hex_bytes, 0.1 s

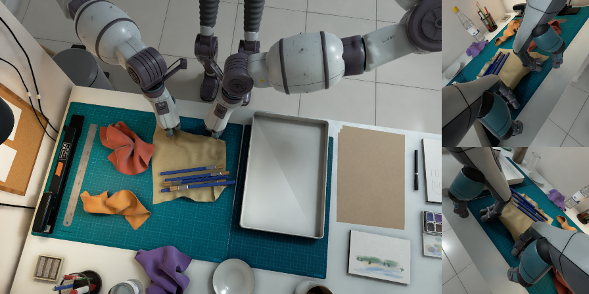R -156 1008 414, -6 95 30, 22 31 -93, 30, tips 21 32 153, 30 83 154, 6 83 154. L 10 1005 404, 14 95 27, 48 -31 82, 30, tips 21 -32 153, 30 -83 155, 6 -83 154. Base. Camera 1038, 1 96 29, 100 -1 0

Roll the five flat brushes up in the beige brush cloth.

800800800800800800BF0800800800800800800800800800800800800800800800BD7800800800800800800800800800800800800
